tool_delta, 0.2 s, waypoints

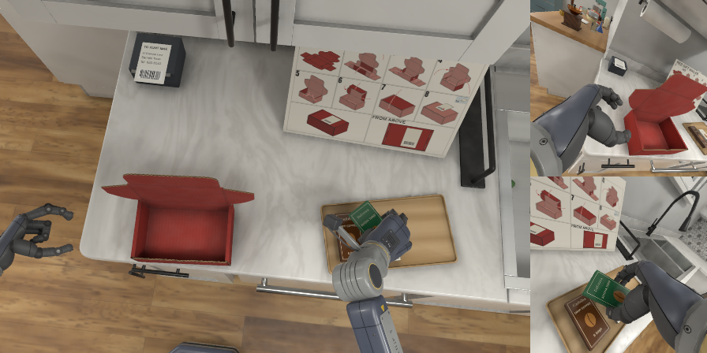R 249 960 182, 2 98 22, 81 -15 57, 49, tips 15 13 125, 24 77 125, 7 77 125, -10 41 57, -22 41 51. L -406 910 166, 88 47 12, 15 -4 -99, 52, tips 15 -13 124, 24 -80 125, 7 -81 125, -10 -40 66, -22 -39 59. Base. Camera 1990, 0 95 30, 100 -1 0

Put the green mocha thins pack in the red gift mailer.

R529456491500501484485t501512499i499493499m500494498r500501499l500501499 L500500500500500500499t500499500i500499500m500500500r500500500l500500500 B500500500
